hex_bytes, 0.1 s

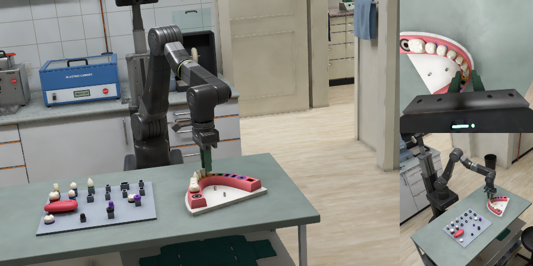R -31 611 1593, 0 100 0, -30 0 95, 25. Base. Camera 1567, -3 30 95, 100 8 0

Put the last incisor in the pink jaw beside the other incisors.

8788227977FF80180EB62800800800
